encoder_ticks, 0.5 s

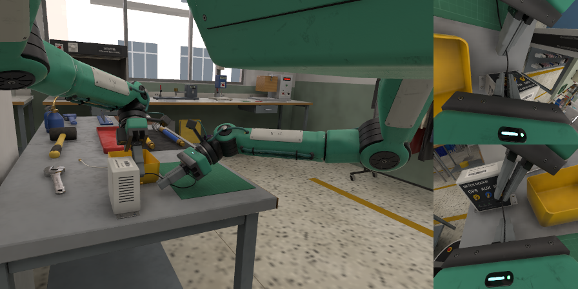R joints 18 27 -40 89 -95 50 -65, 546 -48 26, 16 85 -49, 98 -20 -2, 1. L joints 63 3 -83 52 -93 104 -50, 561 6 62, -55 11 -83, -81 16 56, 7. Torso joints 746. Base. Camera -74 249 296, 78 -58 -23, -59 -81 5
2254,2361,1598,3066,970,2619,1303,1,2764,2080,1101,2638,987,3234,1475,7,746,0,0,2048

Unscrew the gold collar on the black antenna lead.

2255,2360,1597,3064,971,2620,1302,0,2749,2255,1049,3075,658,2978,1737,0,746,0,0,2048
